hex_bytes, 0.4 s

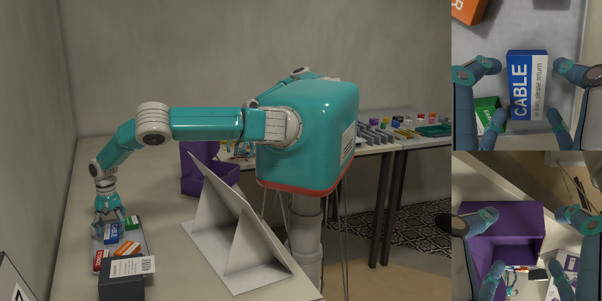R 52 611 1663, -26 85 -46, 32 -38 -87, 80, tips 0 -47 123, 46 0 123, 0 46 123, -47 0 123. L -382 673 1143, 0 100 1, -54 1 -84, 74, tips 0 45 123, 43 0 123, 0 -43 123, -43 0 123. Base. Camera 1538, 0 34 94, 100 1 0

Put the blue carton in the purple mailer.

8008008008008008005EB80080080080080080080080080080080080080D8048D98008008005BC800800800800800800800800800800800800800800800
